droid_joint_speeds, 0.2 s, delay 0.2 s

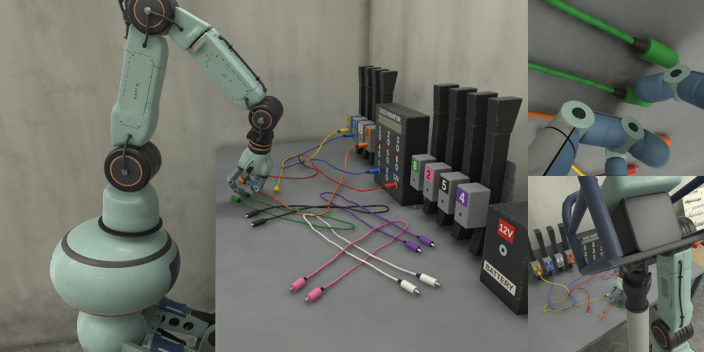R joints 9 -1 131 19 54 -148, 260 21 12, -20 27 -94, -54 77 34, 35, tips 0 28 102, 21 12 132, -21 12 132. Torso joints 140. Base. Camera 197 -1059 447, 9 94 -33, 99 -12 -6

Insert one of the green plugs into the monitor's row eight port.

[0.00, 0.01, 0.00, 0.00, -0.01, 0.00, 0.76, 0.000, 0.000, 0.000, 0.000, 0.000, 0.000, 0.000, 0.000, 0.000, 0.000, 0.000, 0.000, 0.00]
